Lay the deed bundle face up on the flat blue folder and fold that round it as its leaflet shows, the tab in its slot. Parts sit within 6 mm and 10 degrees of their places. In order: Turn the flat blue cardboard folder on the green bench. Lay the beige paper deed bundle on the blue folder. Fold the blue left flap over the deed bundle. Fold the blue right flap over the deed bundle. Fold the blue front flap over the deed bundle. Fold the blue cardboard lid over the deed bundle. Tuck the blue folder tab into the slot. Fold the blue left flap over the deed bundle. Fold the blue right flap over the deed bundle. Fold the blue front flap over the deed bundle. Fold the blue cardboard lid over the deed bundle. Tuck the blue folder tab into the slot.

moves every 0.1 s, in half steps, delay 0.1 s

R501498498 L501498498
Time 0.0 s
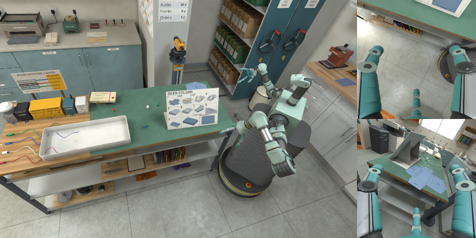C548 R669743606416520450453517587142t500418647i571541647m429541647e761781610 L609739438463591519539497592142t500582647i571459647m429459647e653706364

R503494500 L501494498
R503484500e500486500 L501484498e497486500
R503468500e500470500 L503468500e497470500
R501450498e499454502 L503452500e497454500
R501436498e497442505 L503436500e496444502
R501432498e497438505 L503434500e496442502
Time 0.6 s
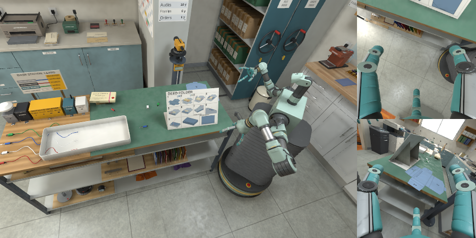C548 R669738606416520450453517587142t500418647i571541647m429541647e761775611 L609735438463591519539497592142t500582647i571459647m429459647e653700364

R503434500e498440503 L501434498e496442502
R503440500e499442502 L501440498e497444500
R503442500e500444500 L501442498e497444500
R501442498e498444499 L503442500e497444500
R501440498e498442499 L503440500e497442500
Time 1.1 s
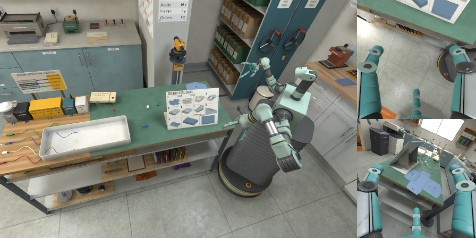C548 R669726606416520450453517586142t500418647i571541647m429541647e761764611 L609723438464591519539497592142t500582647i571459647m429459647e653689364

R501438498e498442499 L503438500e497440500
R501440498e500442500 L501440498e497440500
R503442500e500442500 L501442498e499442502
R503444500e500444500 L501444498e499444502
R503450500e501448496 L503450500e498448499
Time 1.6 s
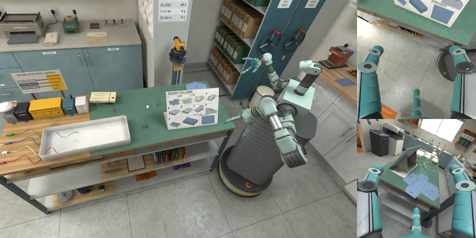C548 R669714606416520450453517586142t500418647i571541647m429541647e761752611 L609711438463591519539497592142t500582647i571459647m429459647e653678364

R503462500e502458494 L503462500e498456499
hold
hold
R501494498
hold
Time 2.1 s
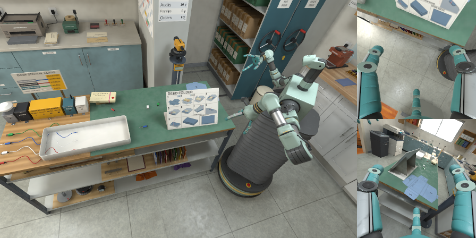C548 R669709606416520450453517586142t500418647i571541647m429541647e761747610 L609706438464591519539497592142t500582647i571459647m429459647e653672364

hold
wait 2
B500498505
B501495516
B503490530
B504486544
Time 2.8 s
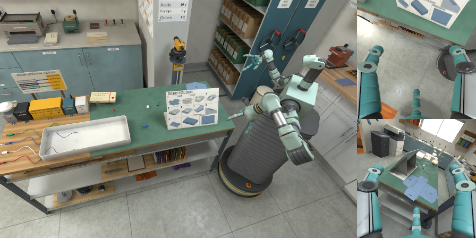C548 R666709605417520448450517585142t500418647i571541647m429541647e756747614 L611706436463591518536497593142t500582647i571459647m429459647e659672363

B505482555
B506479564
B507477570
B507476575
B507476577
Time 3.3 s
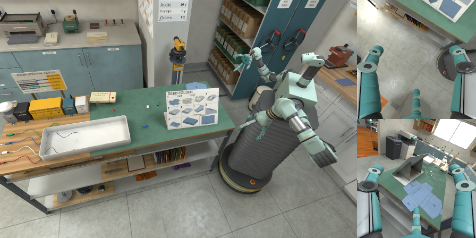C548 R644709601431520430432517572142t500418647i571541647m429541647e728747629 L628706423460591509515497599142t500582647i571459647m429459647e693672363

B507476576
B507477571
B506479564
B505482555
B504485545
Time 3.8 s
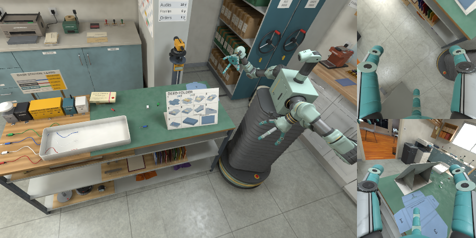C548 R620709589451520415416517552142t500418647i571541647m429541647e696747638 L650706413459591498489497599142t500582647i571459647m429459647e728672371

B503489532
B502494518
hold
hold
hold
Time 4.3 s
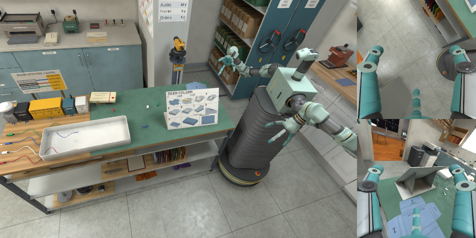C548 R613709584459520411412517545142t500418647i571541647m429541647e687747639 L657706411459591495481497598142t500582647i571459647m429459647e736672375

hold
hold
hold
Rt500499499i501501499m499501499
Rt500492496i507504496m493504496
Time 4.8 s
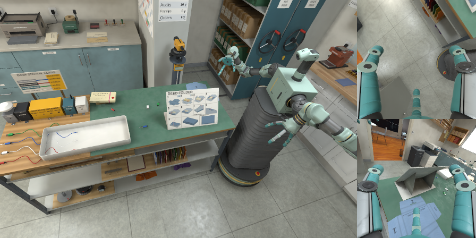C548 R613709584458520411412517545142t500418647i571541647m429541647e687747639 L657706411459591495481497598142t500582647i571459647m429459647e736672374

Rt500482489i516509490m484509490
Rt500477484i522512485m479512485
Rt500479484i519511485m481511485
Rt500488489
Rt500495495
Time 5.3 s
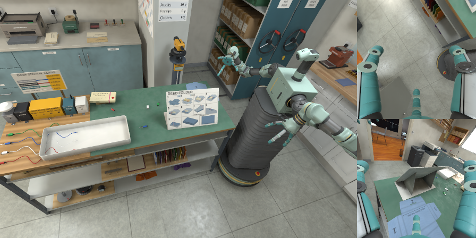C548 R614709584458520411412517545142t500393630i592553632m408553632e687747639 L657706411459591495481497598142t500582647i571459647m429459647e736672374

hold
hold
R494498501504504488500t500505504i495497503m505497503
R487500501507506473500
R474502502509512455500i495497503m505497503
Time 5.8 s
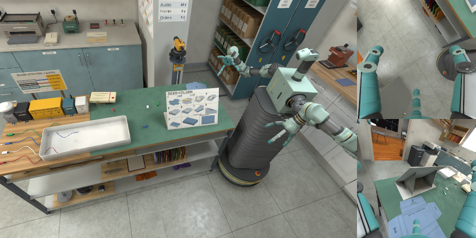C548 R613709584458523412414521546142t500394630i591552632m410552632e686745640 L657706411459591495481497598142t500582647i571459647m429459647e736672374

R467506501513516440500t500503502i496498503m504498503
R462512502514522432500i501500500m499500500
R459520503516526428500m499501499e446418521
R456528503518532429500e444428510
R457534502520534431500e441436500
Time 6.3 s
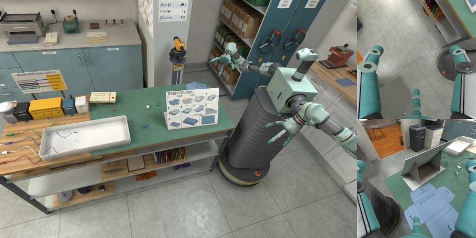C548 R605713584463549421437549560142t500397632i590551633m411552633e678731645 L657706411459591495481497598142t500582647i571459647m429459647e736672374

R457542502521538432500e441446493
R457550502522542435500
R457560502522544437500
R457566502523548440500
R457576502526550442500
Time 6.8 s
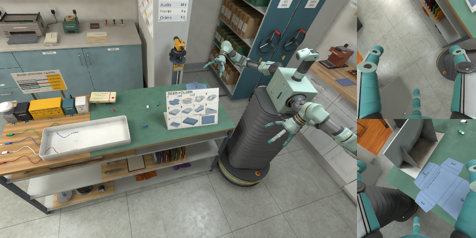C548 R597724585471573439481558579142t500397632i590551633m411551633e667722643 L657706411459591495481497598142t500582647i571459647m429459647e736672374

R458582500526552445500
R457592499529554449500
R457600499529558452500
R457608499531560456500e442508447
R457616499532560459500
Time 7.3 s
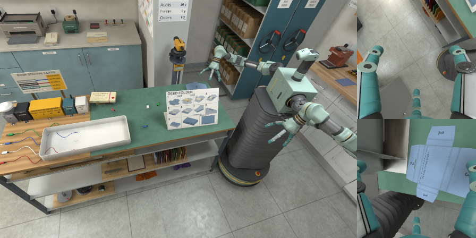C548 R588743586482591463531541586142t500397632i590551633m411551633e656719636 L657706411459591495481497598142t500582647i571459647m429459647e736672375

R457624499534562463500e442508440
R457630499536562467500e443502438
R460632498535560471500e443494438
R463626501534556475500e446492435
R470606501530546482500e452494439
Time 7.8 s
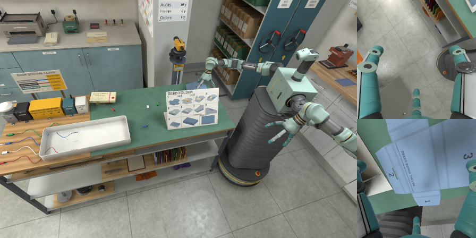C548 R580769587495599489570511571142t500397632i590551633m411551633e645720624 L657706411459591495481497598142t500582647i571459647m429459647e736672375

R479582502524536487500e461496448
R486550502515522493500e475500463
R495526504e485498480
R499508502
R502502501502502501500
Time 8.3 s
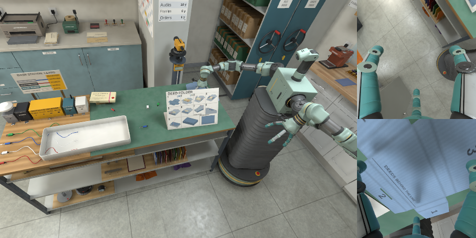C548 R577780587500600500581500559142t500397632i590551633m411551633e640719618 L657706411459591495481497598142t500582647i571459647m429459647e736672375

hold
R502498501
hold
R503500502
R504516501500500497500
R503534500
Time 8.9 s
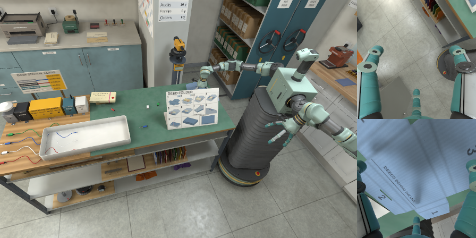C548 R577780587500600500581500559142t500397632i590551633m411551633e640720618 L657706411459591495481497598142t500582647i571459647m429459647e736672375

R503550500501498496500
R503554500
R503546500
R503536500500500500500
R502524501
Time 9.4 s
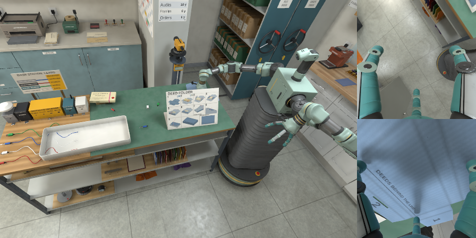C548 R577789587502600500581498559142t500397632i590551633m411551633e640724615 L657706411459591495481497598142t500582647i571459647m429459647e736672375

R500514503
R499512512500494500500t500500501
R497510522498486499500i498500501
R493510537498474499500i498499501
R492510546498462499500t500501501m499501500
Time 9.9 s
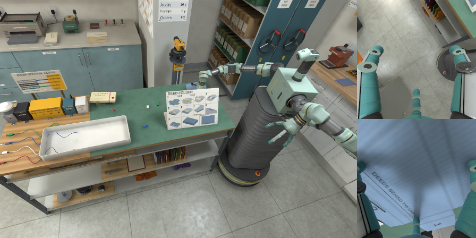C548 R576791588501600500579499562142t500396632i590553632m411551633e640724614 L658706410459591495481497598142t500582647i571459647m429459647e736672374

R493510544500456500500
R495510538498452499500t500502501m500501500
R496510529498448499500i501497500
R499510522500448497500m502501501
R500510517500446497500t500503502i502496500m503501501
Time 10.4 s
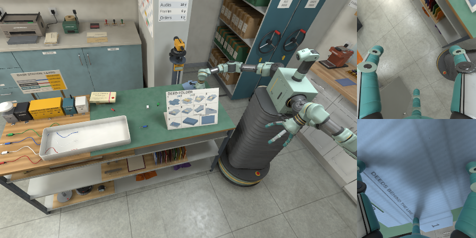C548 R574791595501600501559499581142t500396631i587553633m408551632e640722616 L658706411459591495481497598142t500582647i571459647m429459647e736672374

R502510514500446497500i503496500
R505510513498446499500
R508510513498446499500t500504503m503501501
R511510512500446497500i502497500
R512510511500446497500e505506503
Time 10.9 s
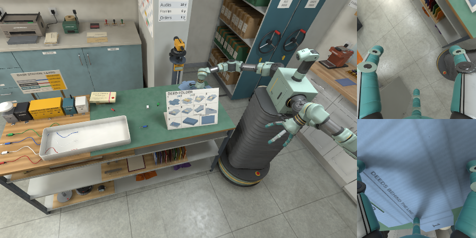C548 R574791597500600501530499596142t500396631i590552633m410552633e640720617 L658706411459591495481497598142t500582647i571459647m429459647e736672374

R514510512500446497500t500505503i501497500
R516510512500446500500
R520510514500444500500m501500500
R524510512500444500500
R525510513501446498500t500505504m501499500
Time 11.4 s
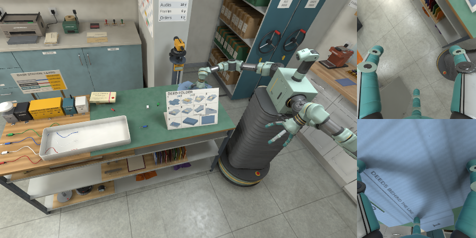C548 R576791599500600502497498600142t500396631i590551633m411552633e642720620 L658706411459591495481497598142t500582647i571459647m429459647e736672374

R525510513501446498500i500498500
R526510511500446500500
R528510512500446500500t500506504m500501499
R532512513500446500500
R535512513500446500500t500507504m500502499
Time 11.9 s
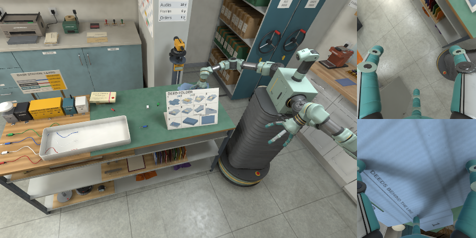C548 R580791601500600502464498593142t500396631i590551633m411551633e645718625 L658706411459591495481497598142t500582647i571459647m429459647e736672374

R538512515500444500500m499502499
R540512513500446500500t500507505
R541510514500448500500i501499500
R541510512501452498500
R536512511503460500500
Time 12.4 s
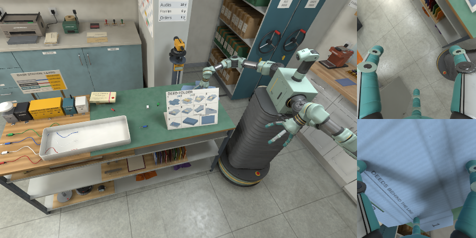C548 R586791602499600501436499577142t500397632i590551633m410552633e649716631 L658706411459591495481497598142t500582647i571459647m429459647e736672374

R529512508502468501500
R521512508502478501500
hold
hold
Ri499499500
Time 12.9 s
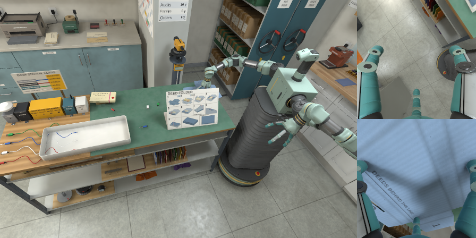C548 R590791603500600501425500566142t500398633i590552632m410552633e651716633 L658706411459591495481497598142t500582647i571459647m429459647e736672374

Rt500505503
hold
Ri500499500m501500500 Lt500496500i496502500m504502500
R509512509502490501500 Lt500488500i489506500m511506500
R510512510502486501500 Lt500488500i490506500
R510510510502486501500m501500500 Lt500490500i491506500m509506500
R509506509 L498496506500502500500t500493500i491506500m509506500
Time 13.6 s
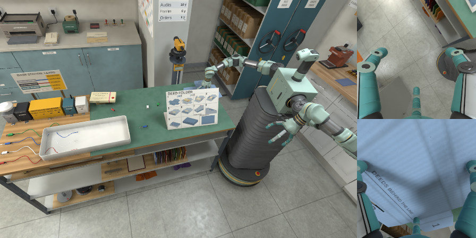C548 R590791603500600501423499564142t500397632i589551633m410552633e652715633 L658706411459591495481497598125t500571647i561465647m439465647e736672374

R507482507t500505503 L485490518501512496500t500495500i490506500m510506500
R508456510502496501500 L470484535500522493500t500495500i496502500m504502500
R512434518502504504500i501500500 L459482544502530490500t500494500i496502500m504502500e416480490
R516422526501512508500t500498499i501501499m498501499 L455484549504532491500t500499500i499500500m501500500e428458501
R521422532501518508500t500496497 L454484551506532492500t500495501i486508500m514508500e444432514
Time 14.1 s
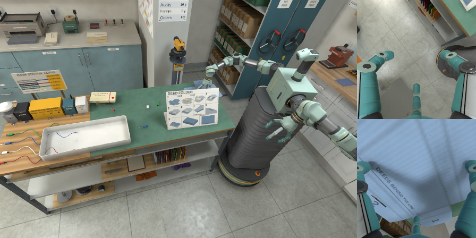C548 R592785605499600502422498563142t500402635i590551633m412551634e654711637 L653704416463593500492497600105t500562647i552470647m448470647e725670373

R526422536500522510500t500496497 L455486554506534492500t500500499i498501500m502501500e453414525
R535412551502532514500t500497498 L443492570507542490500t500496500i496503500m505503500e442390540
R545396571502542518500 L429502594508552489500t500498499i505497499m495497499e414386549
R554382590503554524500 L424520615510558490500e385402551
R562376600502560526500 L426536629513560492500m496498500
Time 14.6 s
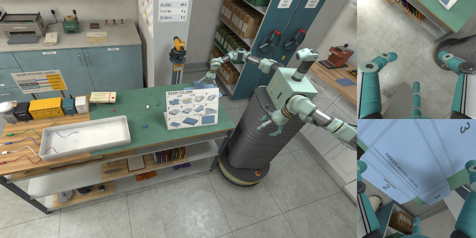C548 R597768615490599504436490577142t500397632i589551633m410552633e667703647 L642703429472595512518493598096t500558647i548473647m453473647e713650381

R566374605503562527500 L435554633515560493500i502499500
R567374603502564528500 L448566632516558494500
R568374604502564528500 L458576629518556495500
R569376603502566528500 L467584626518554498500
R568376604503566527500 L476590625520552499500
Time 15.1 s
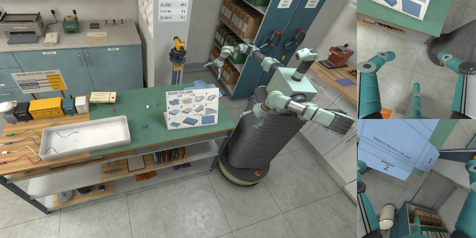C548 R609744635475596513476481595142t500397632i589551633m410552633e689694658 L631714455485595528553484583100t500558646i551471646m450471647e686644390

R567376603505566528500 L482596622519550501500
R567376603505566528500 L491600621520548502500
R567376603504566530500 L500604618522548503500
R568378604504566530500 L507608615522548503500
R567380603502564528500 L512608611524548505500
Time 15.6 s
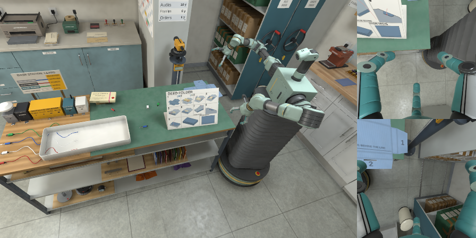C548 R622721656466590529523478595142t500397632i589551633m410552633e705691661 L628733479497590543577475559100t500558646i551471646m450471647e662651400

R556402584501554523500 L511588589518538505500
R540430558501538516500 L508562562515528506500
R526454536502526511500 L502540538511518505500
R520466524503518507500 L502528526508512503500
R518468520503514507500 L501524520506510502500
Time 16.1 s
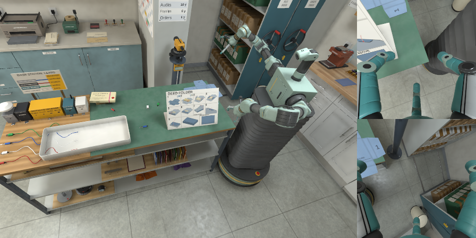C548 R630705670465585540553483583142t500397632i589551633m410552633e709690661 L630747494505585552588472538100t500558646i551471646m450471647e648661407

R516470519503514507500 L501522520506510502500
R515474520501514506500 L501522520506510502500
R515474520501514506500 L499522522506510502500
R517472522501514506500e503490500 L498524523506510502500
R518470523501516506500e510480500 L498526523506510502500e475516529
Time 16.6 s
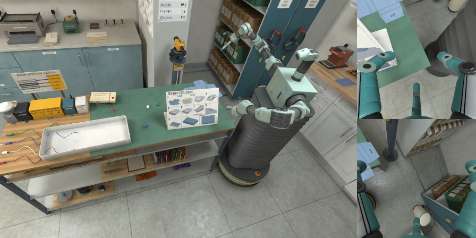C548 R633700674466583544561484578142t500397632i589551633m410552633e710690661 L629752498508584554591471531100t500558646i551471646m450471647e644666410

R518470523500516507500e511476498 L499524522506510502500e475506532
R515474518501514506500e508480499 L501518513505508503500e483502525
R509480511 L503508507e490500515
hold
hold
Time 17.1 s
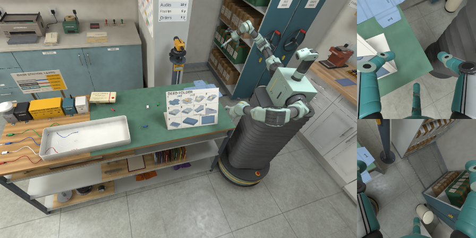C548 R635696678467582547568486572142t500397632i589551633m410552633e712686661 L629756502510582556593472525100t500558646i551471646m450471647e641667414

R504496498
hold
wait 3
R504496498
R505494496
hold
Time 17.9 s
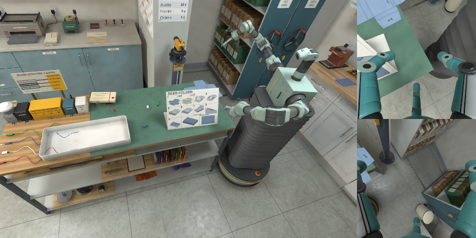C548 R635695678467582547568486572142t500397632i589551633m410552633e713686661 L629756502510582557593472525100t500558646i551471646m450471647e641666414

R505496496
hold
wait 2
B499504500
B497513500
B494525500
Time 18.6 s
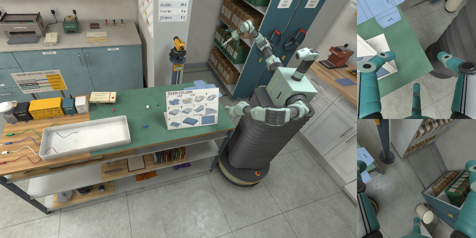C548 R636696678467582547568486572142t500397632i589551633m410552633e713686658 L629756502510582556593472525100t500558646i551471646m450471647e642667412

B490536500
B488546500
B486553501
B485559501
B484563500
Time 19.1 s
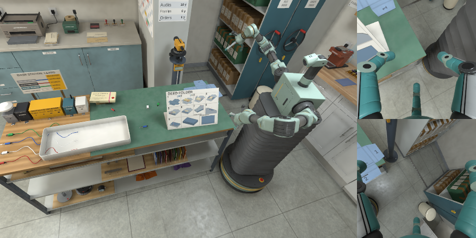C548 R642695654467581548568486572142t500397632i589551633m410552633e720686634 L636756478510582557593472525100t500558646i551471646m450471647e649667386

B483566500
B483565500
B484563500
B485559500
B486553500
